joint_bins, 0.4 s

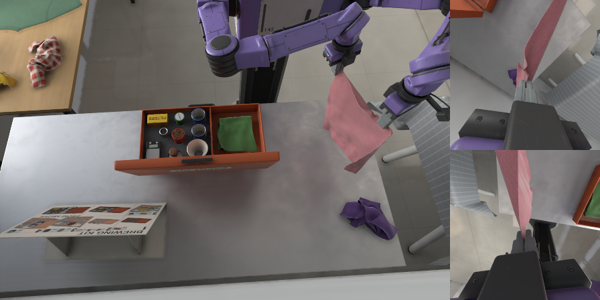R joints 100 2 102 100 -42 -108 119, 313 138 319, -5 18 -98, 29 -94 -19, 6. L joints 126 42 70 89 -29 -111 -73, 539 205 369, 7 -4 -100, -46 88 -7, 3. Torso joints 837. Base. Camera 918 -257 1111, -40 2 -92, 7 100 -1

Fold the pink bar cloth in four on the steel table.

129 122 134 113 147 122 119 9 122 132 126 123 127 120 105 0 127 128 128 128
